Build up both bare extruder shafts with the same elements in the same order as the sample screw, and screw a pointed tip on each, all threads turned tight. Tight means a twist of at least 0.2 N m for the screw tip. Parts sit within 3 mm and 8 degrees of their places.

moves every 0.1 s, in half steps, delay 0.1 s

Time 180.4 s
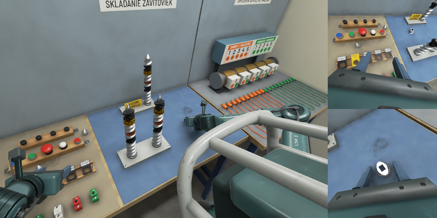C541 R550659419488564576599500515053e626599362 L429627322491564576599500511062e421609208

R500500500500500500460
R500500500500500500490
R500500500500500500490
R500500500500500500490
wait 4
R499478498500498500500
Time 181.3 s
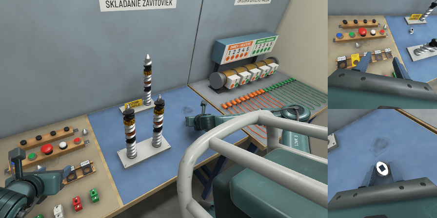C541 R550659419488564576599500515038e626599362 L429627322491564576599500511062e421609208

R496454495500494500500
R486432486500486500500
R477426477500476500500e525474481
R473432470501468502500e526478479
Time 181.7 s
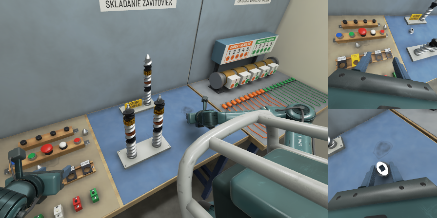C541 R549650418485564575598500520038e629597361 L429627322491564576599500511062e421609208

R468442465501464502500
R468452465500464500500
R468454465500462500500
R468456465501462502500
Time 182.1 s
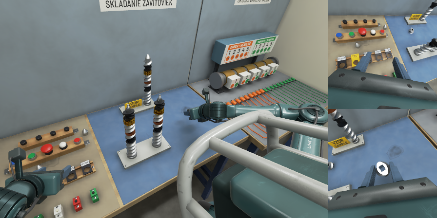C541 R542636410464564568588500547038e635593356 L429627322491564576599500511062e421609208

R470456465501464502500
R470456465500464500500
R470454465500462500500
R471452466500464500500e505484491
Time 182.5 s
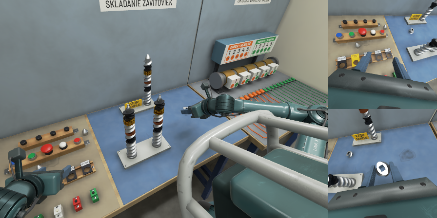C541 R536628403449564557575500566038e638593354 L429627322491564576599500511062e421609208

R473450466500464500500
R473452466500464500500
R475454465501464502500
R474452463501462502500
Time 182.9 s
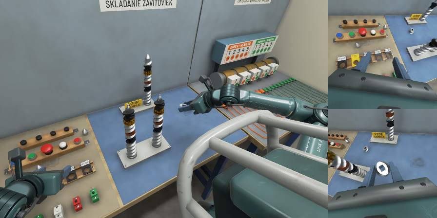C541 R530618396436564542554500584038e638590353 L429627322491564576599500511062e421609208

R474452463500462500500
R474454463500462500500
R475456465500464500500
R475456465500464500500
